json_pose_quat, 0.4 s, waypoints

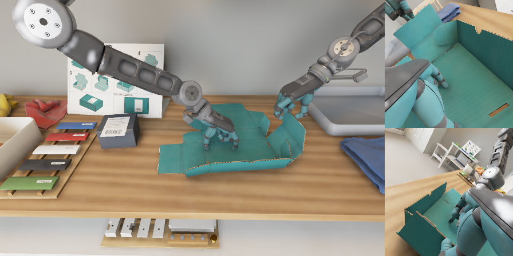R -40 -179 128, -4 15 -99, -19 97 15, 28, tips 15 17 106, 16 78 108, 6 43 74, -10 40 66. L -11 9 14, -1 -3 -100, 7 100 -3, 49, tips 12 -2 123, 15 -88 124, 6 -44 75, -10 -40 66. Base. Camera -566 144 471, 83 -6 -55, -8 -100 -1
{"right": {"position": [-0.040, -0.179, 0.128], "rotation": [0.012, 0.098, -0.992, -0.076], "gripper": 0.028, "thumb": [0.015, 0.017, 0.106], "index": [0.016, 0.078, 0.108], "middle": [0.006, 0.043, 0.074], "ring": [-0.010, 0.040, 0.066]}, "left": {"position": [-0.011, 0.009, 0.014], "rotation": [0.003, -0.033, -0.999, 0.013], "gripper": 0.049, "thumb": [0.012, -0.002, 0.123], "index": [0.015, -0.088, 0.124], "middle": [0.006, -0.044, 0.075], "ring": [-0.010, -0.040, 0.066]}, "base": [0.000, 0.000, 0.000]}

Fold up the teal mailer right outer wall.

{"right": {"position": [-0.034, -0.131, 0.126], "rotation": [0.004, 0.030, -0.997, -0.078], "gripper": 0.029, "thumb": [0.016, 0.016, 0.106], "middle": [0.006, 0.044, 0.075], "ring": [-0.010, 0.040, 0.064]}, "left": {"position": [-0.012, 0.015, -0.002], "rotation": [0.003, -0.034, -0.999, -0.003], "gripper": 0.034, "thumb": [0.015, -0.015, 0.122], "index": [0.017, -0.073, 0.124]}}
